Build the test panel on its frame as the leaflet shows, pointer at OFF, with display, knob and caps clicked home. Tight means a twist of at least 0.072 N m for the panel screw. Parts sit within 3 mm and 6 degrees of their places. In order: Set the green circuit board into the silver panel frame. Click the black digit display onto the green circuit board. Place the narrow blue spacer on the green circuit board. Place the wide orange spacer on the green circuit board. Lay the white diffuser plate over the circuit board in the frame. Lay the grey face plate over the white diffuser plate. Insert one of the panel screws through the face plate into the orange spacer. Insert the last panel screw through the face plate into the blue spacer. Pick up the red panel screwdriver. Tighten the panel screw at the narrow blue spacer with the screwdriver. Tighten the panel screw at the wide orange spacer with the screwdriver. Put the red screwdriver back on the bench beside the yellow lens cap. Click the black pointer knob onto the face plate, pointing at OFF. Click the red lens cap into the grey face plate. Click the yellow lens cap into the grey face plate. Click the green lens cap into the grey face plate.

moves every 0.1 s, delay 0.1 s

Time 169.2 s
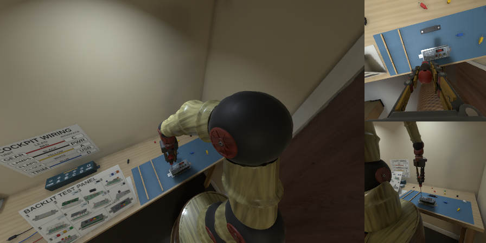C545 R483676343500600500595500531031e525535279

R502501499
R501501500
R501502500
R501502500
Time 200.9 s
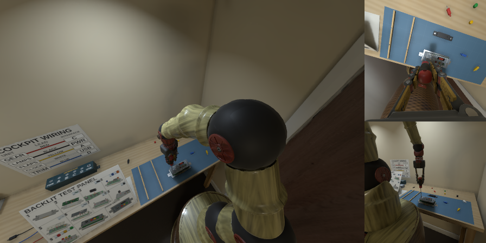C545 R483679343500600500567500574031e525539279

R502496500500476500500
R502496500500457500500
R502497500501444500500
R502498501500438501500
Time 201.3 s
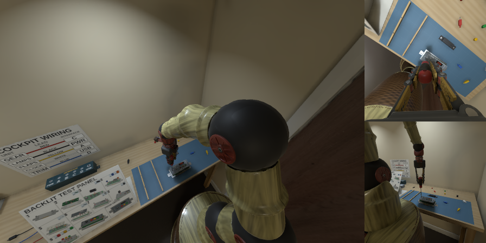C545 R483678343500600500531500595031e526539279

R502498501500438501500
R501499501500438500500
R500499501500438500500
R500498501500437500500
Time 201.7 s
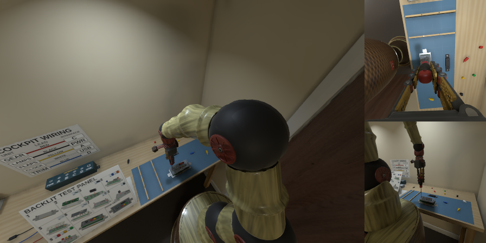C545 R483678344500600500448500585031e526539279

R500498501500437500500
R500498500500437500500
R500498499500438500500
R500498499500438501500
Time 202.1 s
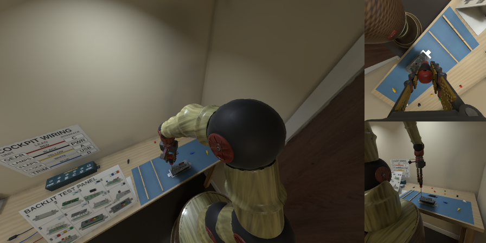C545 R483678344500600500401500515031e525539279

R500498499500438501500
R500499499500437500500
R500498499500437500500
R500498498500437500500
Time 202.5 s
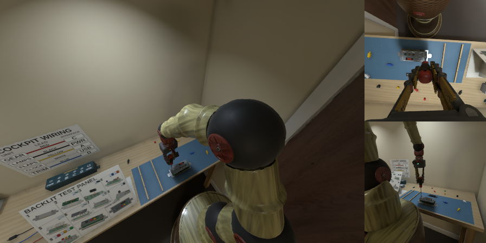C545 R482678344500600500424500435031e525539279

R501498498500438500500
R502499498501438500500
R502499498500438501500
R502498498500437501500
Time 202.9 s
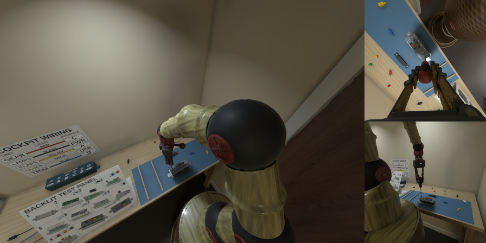C545 R482678343500600500500500400031e525539279

R502498498500437500500
R502498498501437500500
R502500498500451500500
R502502499500474500500
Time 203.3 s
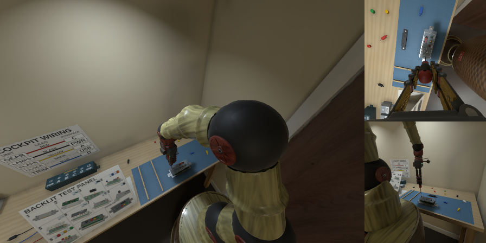C545 R482678343500600501576500435031e526539279

R502503500500505500500
R501502500500536500500
R501501501500556500500
R501501501500564500500
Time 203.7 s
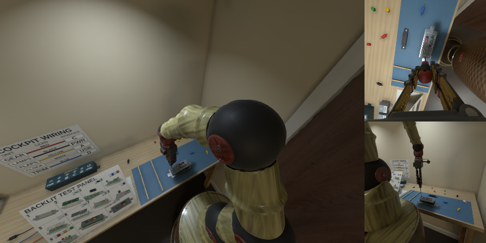C545 R482679343500600500564500423031e525539279

R501501501500565500500
R501501501500566500500
R502501501500565500500
R502501501500565500500
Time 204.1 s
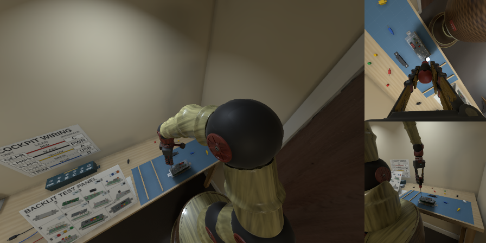C545 R482679344500600500481500402031e525539280

R503501500501565500500
R503501500501566500500
R503501500501566500500
R503501500500566500500
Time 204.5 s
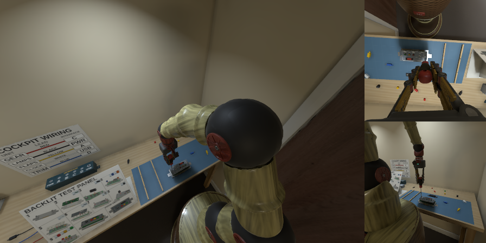C545 R482679344500600500412500453031e525539280

R503501500500565500500
R504501499501565500500
R504501498501566500500
R503501498501566500500
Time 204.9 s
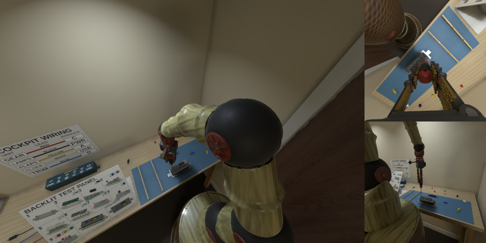C545 R483679344500600500408500538031e525539280

R503501498500566500500
R502501498500565500500
R502501498500566500500
R502501497500566500500
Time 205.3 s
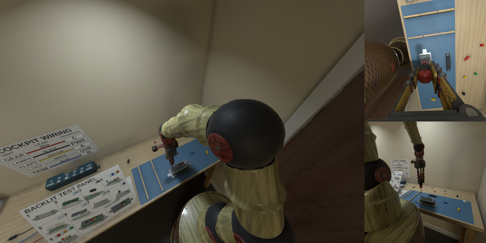C545 R483679344500600500471500596031e525539280

R502501497501566500500
R501501497500566500500
R501501498500553500500
R501501499500529500500
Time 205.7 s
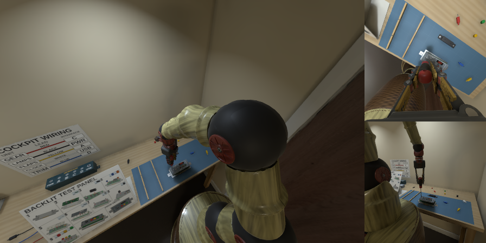C545 R483679343500600500556500583031e526539279

hold
hold
hold
R502493499500496500500
R502485500500488500500
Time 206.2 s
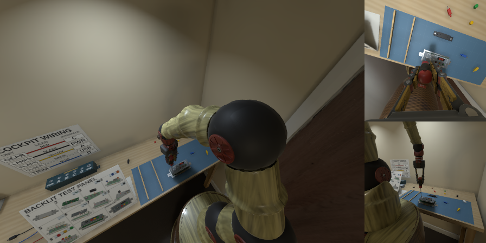C545 R483679343500600500566500575031e525539279

R505479501500474500500
R508482502500461500500
R511489504500451500500
R511495506500446500500
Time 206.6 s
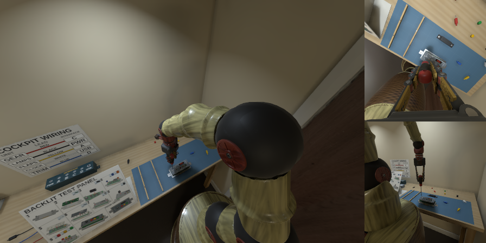C545 R485673343500600500539500592031e528538276

R511499506500444500500
R511499505500443500500
R511498505500443500500
R511498504500443500500
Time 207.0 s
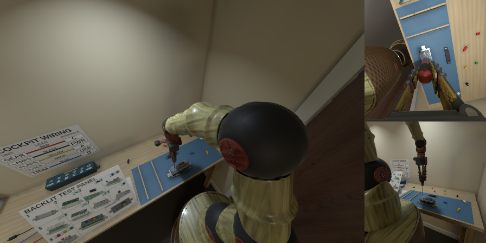C545 R488673346500600500465500594031e529537276

R511498505500443500500
R512499505500443500500
R511498505501443500500
R512499505501444500500
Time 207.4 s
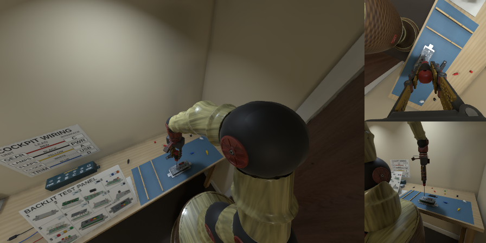C545 R492673348500600500409500541031e530537276

R511498505501444500500
R511499505500443499500
R511498505500443499500
R511498505500443500500
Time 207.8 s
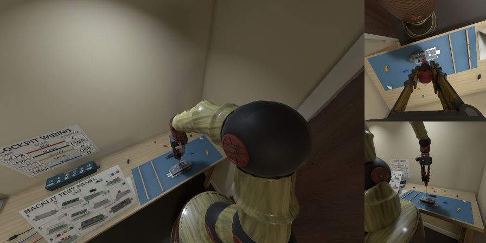C545 R496673350500600500406500465031e530537276

R511498505500444500500
R512498505500443500500
R511499505500443500500
R511499505500443500500
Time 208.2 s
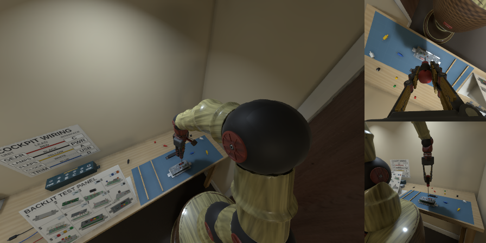C545 R500673352500600500459500409031e531537277

R511499505501444500500
R511498505501443500500
R511498504500443500500
R511498504500443500500
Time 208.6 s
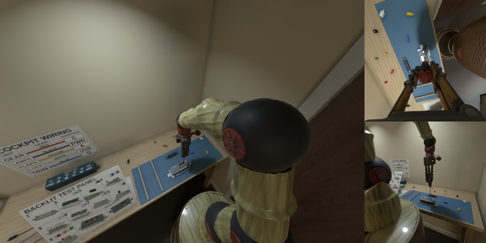C545 R504673354500600500535500406031e531538278

R511498505500444500500
R511499505501445500500
R510499504500451500500
R508501503500459500500
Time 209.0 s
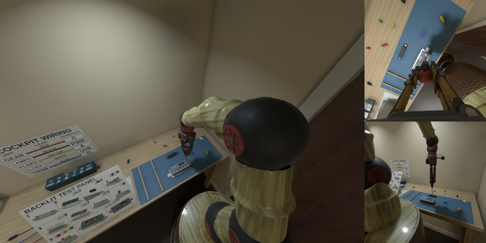C545 R508673357500600500591500458031e532538279

R505506502500473500500
R503510500501486500500
R502508499
R501502499500499500500
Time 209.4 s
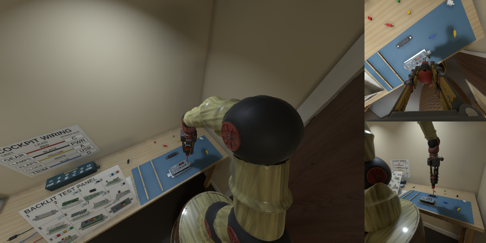C545 R510675358500600500600500498031e532538281

hold
hold
hold
hold
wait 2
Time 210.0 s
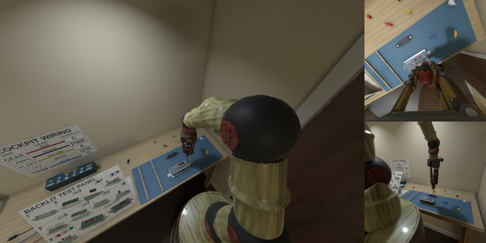C545 R510676358500600500600500499031e531539282

R501498498500499500500
hold
hold
hold
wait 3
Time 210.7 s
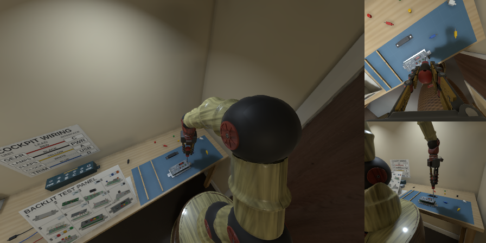C545 R510676357500600500600500500031e532539281

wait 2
R501499500
R500500500
R500501500
R501501500
R501502500
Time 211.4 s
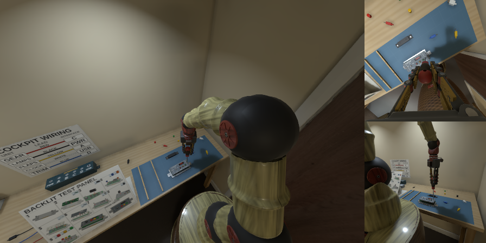C545 R510677358500600500600500500031e531539282

R501502499
R501501499
hold
hold
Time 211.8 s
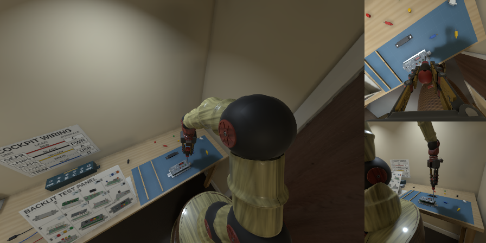C545 R510678358500600500600500500031e531539283

R501501499500517500500
R500502499500533500500
R500502499500542500500
R500502499500543500500
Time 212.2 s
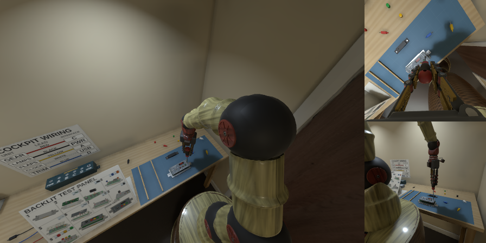C545 R510678358500600500596500472031e531539283

R501502499500544500500
R501502499500543500500
R501502499500543500500
R501502500500543500500
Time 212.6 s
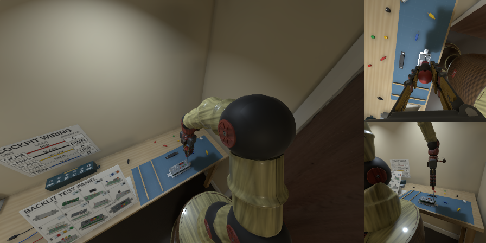C545 R510678358500600500564500423031e531539283

R501502500500544500500
R501502500500544500500
R501502500500543500500
R501502500500544500500
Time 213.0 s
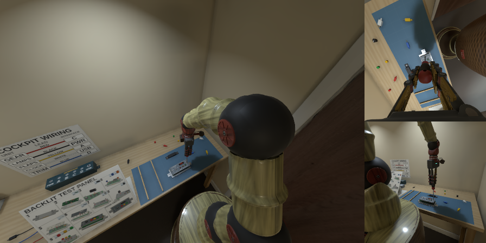C545 R509678358500600500510500400031e531539283

R501502500500551500500
R502502500500559500500
R502501500500564501500
R503501500500565501500
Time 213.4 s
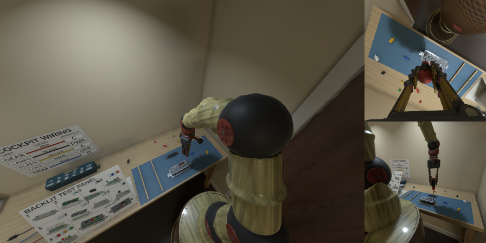C545 R509678359500600500441500419031e531539284

R503501500500564500500
R502501499500564500500
R502501499500564500500
R503501499500565500500
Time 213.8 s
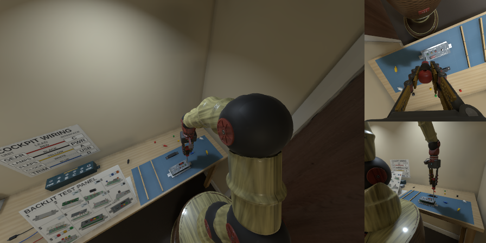C545 R510678359500600500400500495031e531539284

R503501499500565501500
R503501498500564501500
R502501498500564500500
R501501498500564500500
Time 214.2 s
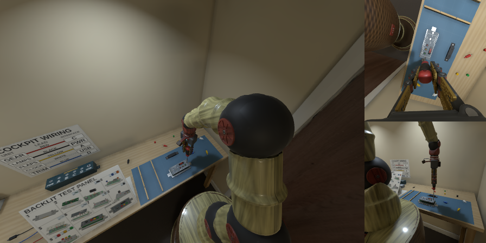C545 R511678359500600500432500574031e531539284

R501501498500565500500
R501501497500565500500
R501501497500565500500
R501501497500564500500
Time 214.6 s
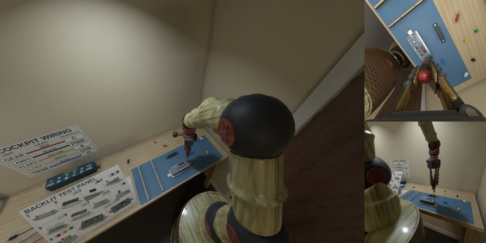C545 R511678358500600500515500599031e531539284

R500501497500564500500
R500501498500560500500
R500501498500540500500
hold
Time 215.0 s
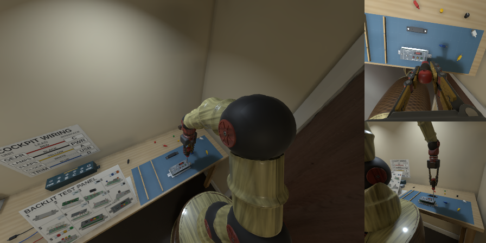C545 R510678358500600500583500555031e531539283

hold
hold
R502498499500494501500
R502496499500484501500
